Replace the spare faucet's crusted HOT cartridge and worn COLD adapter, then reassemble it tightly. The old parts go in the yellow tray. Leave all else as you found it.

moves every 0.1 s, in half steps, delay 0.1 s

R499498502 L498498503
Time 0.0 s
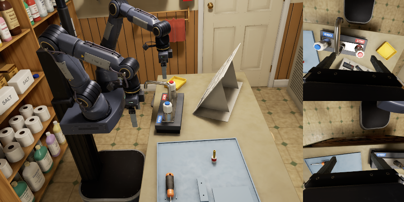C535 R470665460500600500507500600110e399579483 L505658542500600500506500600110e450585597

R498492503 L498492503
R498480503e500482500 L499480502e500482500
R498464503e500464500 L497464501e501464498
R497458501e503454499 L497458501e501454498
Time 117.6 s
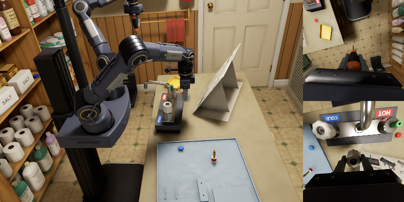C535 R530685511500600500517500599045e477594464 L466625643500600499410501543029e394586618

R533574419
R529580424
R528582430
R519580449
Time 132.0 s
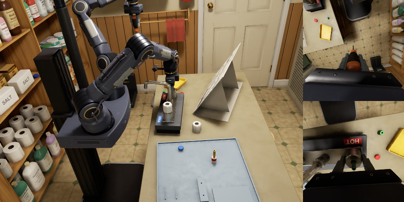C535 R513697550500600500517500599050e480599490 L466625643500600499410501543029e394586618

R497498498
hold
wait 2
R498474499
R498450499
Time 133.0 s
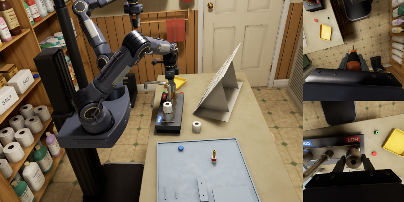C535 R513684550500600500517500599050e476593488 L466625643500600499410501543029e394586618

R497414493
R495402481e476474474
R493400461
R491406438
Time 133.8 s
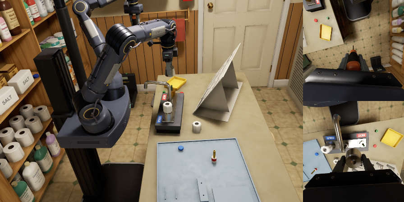C535 R510653531500600500517500599050e461580468 L466625642500600499410501543029e394586618

R484510387
R483520385
R484530387
R485536390
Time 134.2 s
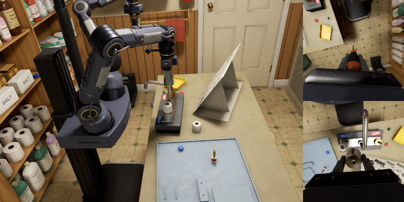C535 R507655508500600500517500599050e451577454 L466625643500600499410501543029e394586618

R484540395
R485546393
R485550397
R486554400e477504465
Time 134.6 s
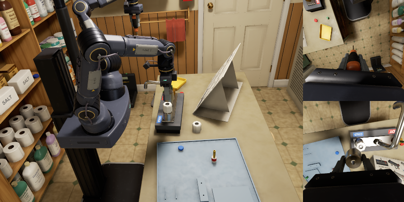C535 R505664486500600500517500599050e443576447 L466625642500600499410501543029e394586618

R486556403
R488560404
R487564406
R486570407
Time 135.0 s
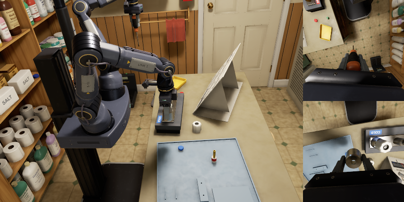C535 R503677467500600500517500599050e441578441 L466625642500600499410501543029e394586618

R488574411
R488578416
R489584426
R489588433
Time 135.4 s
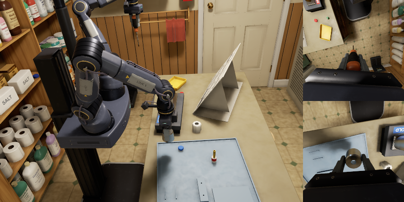C535 R501692449500600500517500599050e445582435 L466625642500600499410501543029e394586618

R493582454
R496572472
R497550489
R498532496
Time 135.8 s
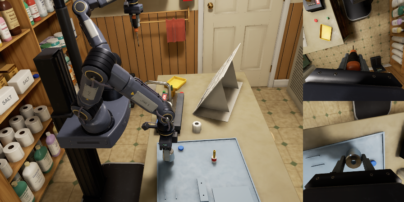C535 R500709441500600500517500599050e453589431 L466625642500600499410501543029e394586618

R498512499
hold
hold
R498500499500502500513
hold
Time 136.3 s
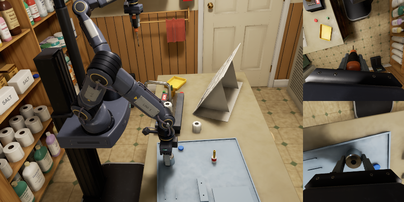C535 R500712440500600500517500599050e454590431 L466625642500600499410501543029e394586618

hold
hold
hold
hold
R497484501
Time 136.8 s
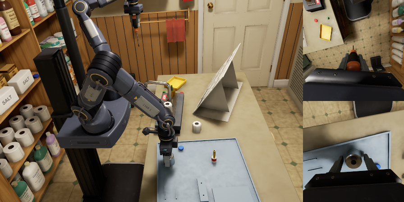C535 R500712440500600500517500598063e455590431 L466625642500600499410501543029e394586618

R497458501
R500436507
R501426517
R504426535
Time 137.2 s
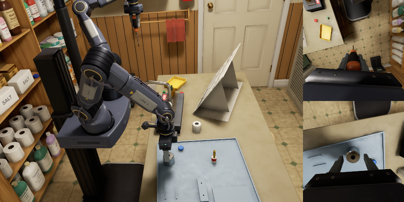C535 R500701442500600500517500598063e448584433 L466625642500600499410501543029e394586618

R506420560
R508422580
R508426587
R511432591
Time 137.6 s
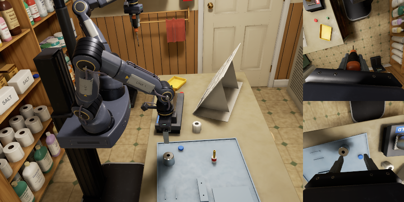C535 R501685456500600500517500598063e442579439 L466625642500600499410501543029e394586618

R511436593e499490518
R511438598
R510442595
R512444601
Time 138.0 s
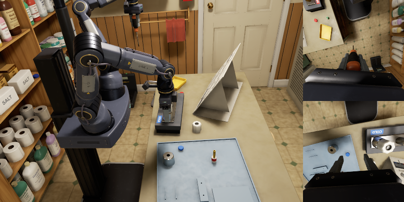C535 R504672476500600500517500598063e443577444 L466625642500600499410501543029e394586618

R512448601
R511450602
R511454605
R512458603
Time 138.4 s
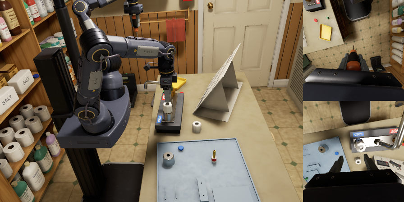C535 R506662498500600500517500598063e449577451 L466625642500600499410501543029e394586618

R512464603
R511470609
R511478609
R513490610e552522564
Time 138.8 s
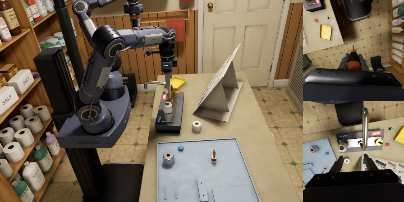C535 R509656520500600500517500598063e458579463 L466625643500600499410501543029e394586618

R514504609
R512524603
R509546597
R507570577
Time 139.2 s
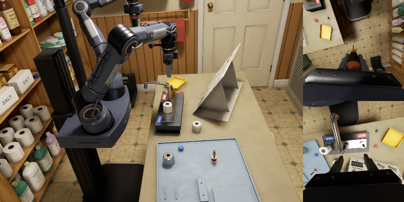C535 R512660542500600499517501598063e468585479 L466625643500600499410501543029e394586618

R505590554
R503590530
R501576514
R499548502
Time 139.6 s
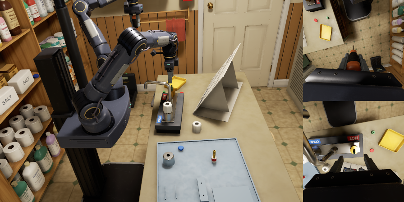C535 R513677550500600499517501598063e475592487 L466625643500600499410501543029e394586618

R498522499
hold
hold
hold
R497516498501500498485
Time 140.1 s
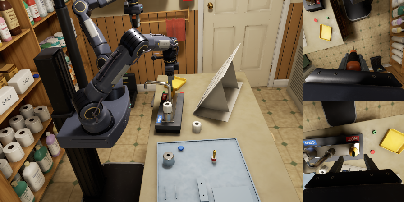C535 R513681551500600500517500598063e475593488 L466625643500600499410501543029e394586618

R497538498
R498554496e520522505
R499556497
R499546497
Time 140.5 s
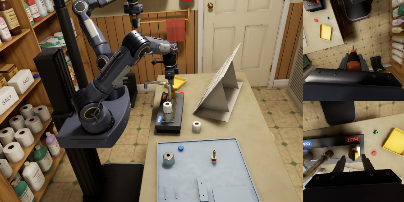C535 R513690550500600500517500598048e478596489 L466625643500600499410501543029e394586618

R498534499
R497516498
hold
hold
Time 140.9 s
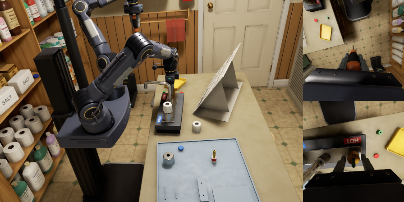C535 R513695550501600500517500598048e479598490 L466625643500600499410501543029e394586618

hold
R498498499500500500460
R498498499500500500460
R498500499500500500460
R498500499500500500460
R498500499500500500490
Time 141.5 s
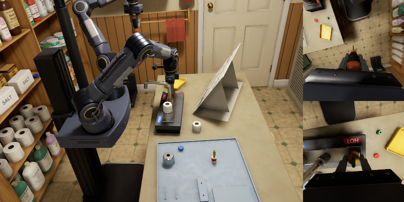C535 R513694551501600500517500598038e480598490 L466625642500600499410501543029e394586618

R497500498500500500490
R497500498500500500490
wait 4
R498500499500452500500
R498500499500406500500
R498500499500382500500
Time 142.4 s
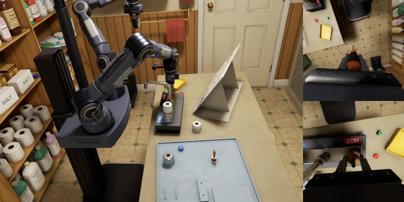C535 R513694550501600500497500600038e481599488 L466625643500600499410501543029e394586618

R498498499500380500500e524528475
R498498499500382500500
R498498499500380500500
R498498499500380500500
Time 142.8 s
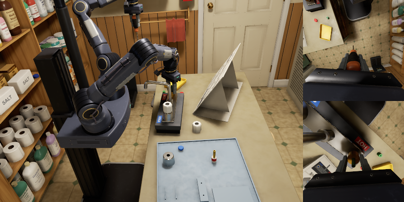C535 R513694550500600500424500565038e485604484 L466625643500600499410501543029e394586618

R497498501500380500500
R497498501500382500500e522532483
R496498500502380501500
R496498500502382501500
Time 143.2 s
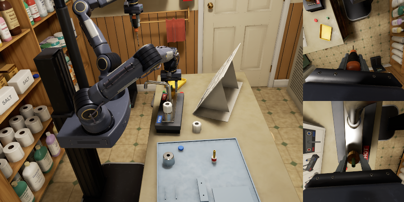C535 R513694550500600500401500487038e489610480 L466625642500600499410501543029e394586618

R496498500502382501500
R496498500500382500500
R496498500499382502500e515530490
R494498499499382502500
